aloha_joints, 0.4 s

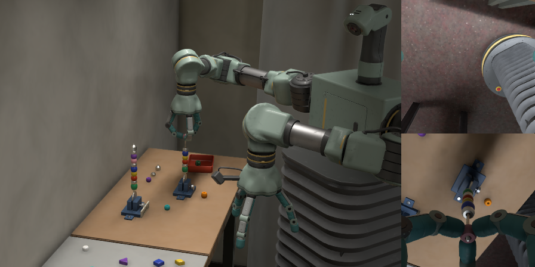R joints 76 84 -60 123 -131 131 37, 339 -430 183, 0 0 -100, -71 70 0, 11, tips 0 -13 131, 12 7 131, -12 6 131. L joints 103 36 -93 101 -116 114 -63, 495 170 202, 0 0 -100, 0 -100 0, 142, tips 0 82 147, 71 -41 147, -71 -41 147. Torso joints 328. Base. Camera 1225 1135 844, -49 -81 -34, -86 51 2
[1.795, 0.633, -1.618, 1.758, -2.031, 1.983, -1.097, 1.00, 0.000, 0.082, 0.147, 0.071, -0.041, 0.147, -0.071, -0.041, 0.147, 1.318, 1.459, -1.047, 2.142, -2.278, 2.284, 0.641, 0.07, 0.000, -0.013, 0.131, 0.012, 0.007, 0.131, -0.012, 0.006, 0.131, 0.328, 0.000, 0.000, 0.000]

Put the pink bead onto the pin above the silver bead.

[1.795, 0.633, -1.618, 1.759, -2.031, 1.983, -1.097, 1.00, 0.000, 0.082, 0.147, 0.071, -0.041, 0.147, -0.071, -0.041, 0.147, 1.237, 1.475, -1.062, 2.159, -2.250, 2.151, 0.715, 0.00, 0.000, -0.004, 0.125, -0.004, -0.001, 0.119, 0.004, -0.001, 0.119, 0.328, 0.000, 0.000, 0.000]
